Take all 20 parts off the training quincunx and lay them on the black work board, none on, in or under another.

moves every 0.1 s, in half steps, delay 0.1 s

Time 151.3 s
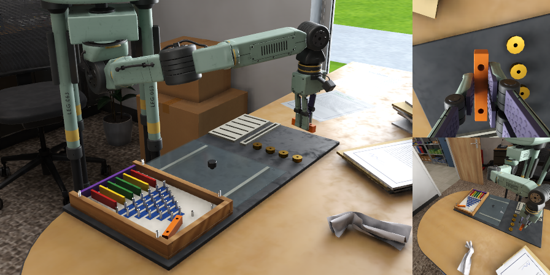C525 R571638585499600500423499436013e485588561

R580528586499480498500
R567552572499492498500
R540572541
R516576516
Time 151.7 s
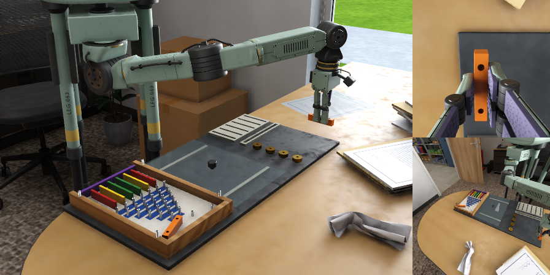C525 R587643603499600500436500423013e501593580

R504560500
R501540497
R499520498
hold
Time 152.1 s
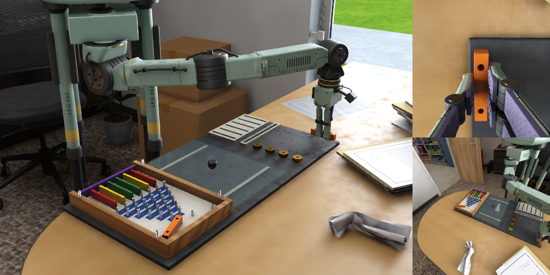C525 R589656606500600500435500424013e502599581

hold
R500502500500500500514
R500502500500500500508
hold
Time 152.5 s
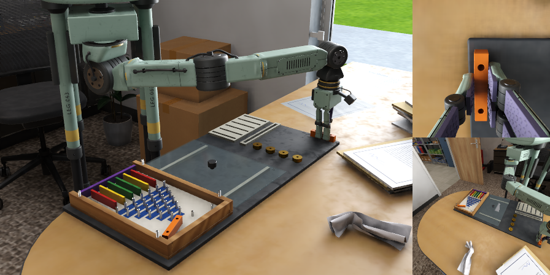C525 R589657606500600500435500424013e502600580

hold
R500484500
R499458498
R488434486500502500500
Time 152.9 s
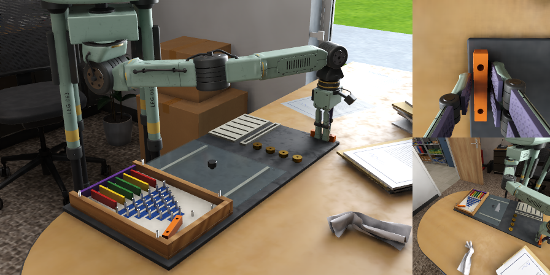C525 R589656606500600500435500424021e502599580

R470422464500506500500
R447434441500512500500
R428462419500520500500
R416486407501526502500
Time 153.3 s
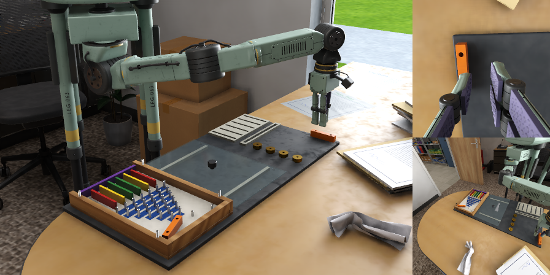C525 R583641598501600500432500427021e496591574

R412498403501530502500e415496413
R413500405501532502500
R413500402501534502500
R412500401501534502500
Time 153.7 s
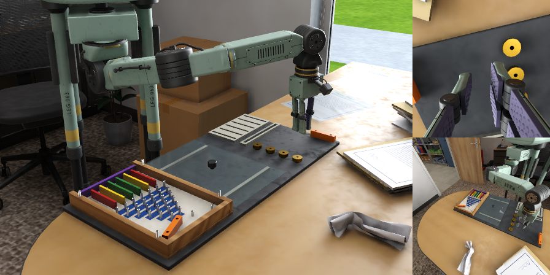C525 R565640578501600500418501443021e477589554

R412500403501532502500
R413502405501532502500
R414502404501534502500
R413500402499534503500
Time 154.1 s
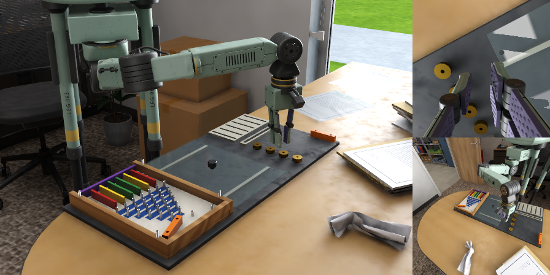C525 R546639557501600500406501465021e456587543

R414500404499532503500
R414500407501532502500
R414500407500532500500e420506486
R415500406500532500500
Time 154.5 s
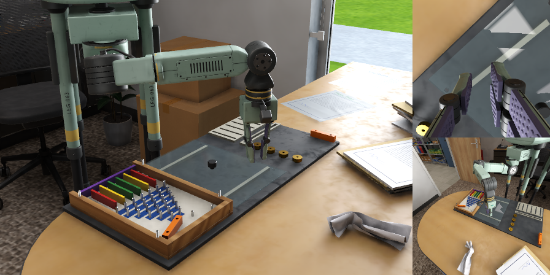C525 R527640535500600500401500490021e437587537

R414502404501532502500
R412502403499532503500
R414500407498532501500
R413498402498530501500
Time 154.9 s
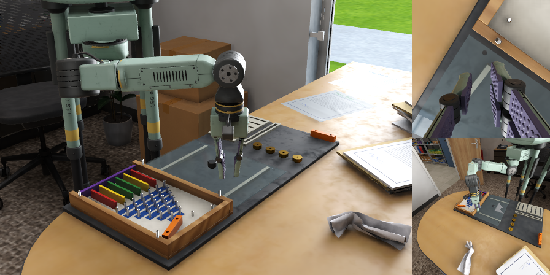C525 R509640515500600501401500513021e421588536

R414500404500526500500
R417502409500520500500
R424504417498512501500
R435508427
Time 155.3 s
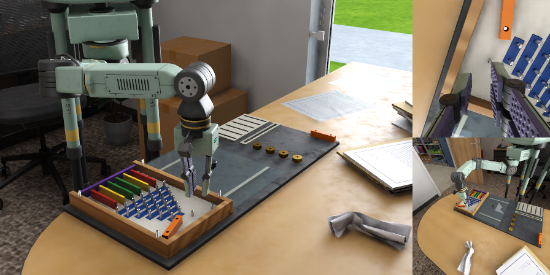C525 R491640494501600501405500533021e411589537

R450514446
R470514469
R488508486
hold
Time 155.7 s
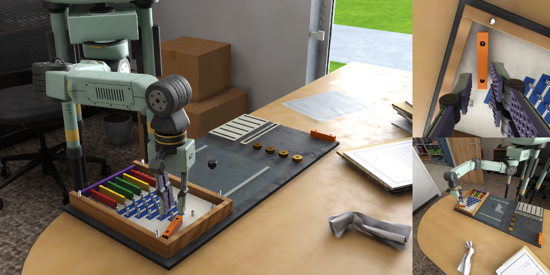C525 R479642482500600500406500535021e408591537

hold
hold
hold
R500516500
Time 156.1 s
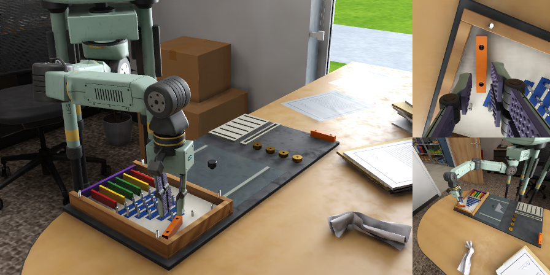C525 R479642481500600500406500535021e408591537

R500534500
R500542500
R500538500
R500530500
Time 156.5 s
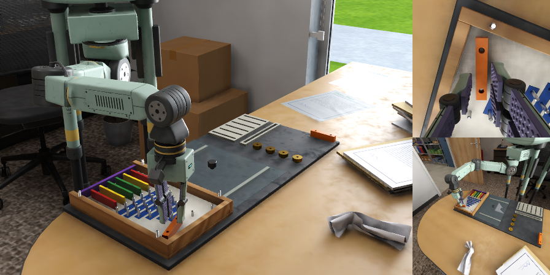C525 R479648481500600500406500534021e407593536

R500522500
R500512500
hold
hold
